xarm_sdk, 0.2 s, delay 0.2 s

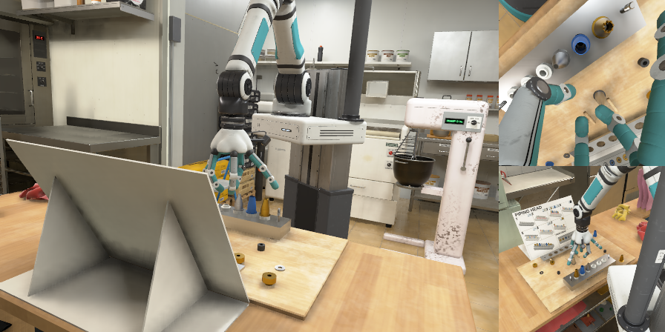R 441 292 134, 0 1 -100, 83 56 0, 35, tips 0 -26 146, 109 -35 132, 15 21 147, -15 20 146, -106 -34 135. Base. Camera 830 1071 361, -48 -85 -19, -87 48 6
arm.set_servo_cartesian([441.2, 292.3, 134.1, 179.8, -0.5, 124.3])
arm.set_gripper_position(189)
arm.move_thumb(0.0, -25.6, 146.5)
arm.move_index(109.2, -35.4, 132.0)
arm.move_middle(15.3, 20.9, 146.6)
arm.move_ring(-15.0, 20.3, 146.3)
arm.move_little(-106.1, -34.3, 135.4)
base.move(0.0, 0.0, 0.0)

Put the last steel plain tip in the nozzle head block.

arm.set_servo_cartesian([492.0, 328.6, 87.1, 180.1, 0.1, 124.3])
arm.set_gripper_position(191)
arm.move_thumb(0.0, -25.4, 146.4)
arm.move_index(111.9, -36.5, 129.7)
arm.move_middle(15.4, 20.7, 146.7)
arm.move_ring(-15.0, 21.2, 146.3)
arm.move_little(-110.0, -35.8, 131.4)
base.move(-0.1, 0.1, 0.0)
